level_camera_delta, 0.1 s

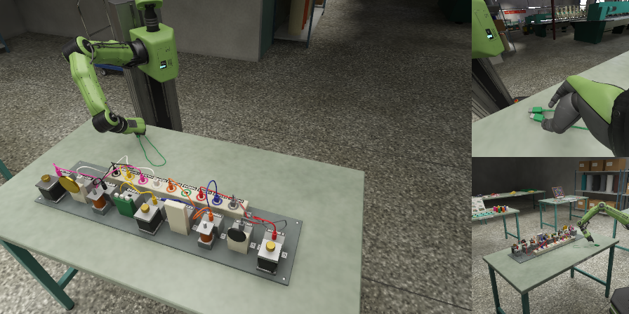R -445 741 1032, -28 80 53, 91 5 41, 16, tips 15 25 124, 15 69 125, 6 43 74, -10 40 66. Base. Camera 796, -1 66 75, 100 1 0

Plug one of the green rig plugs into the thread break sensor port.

R499512508500502494501t500500501i500500500m499500500r500500500 B500500500
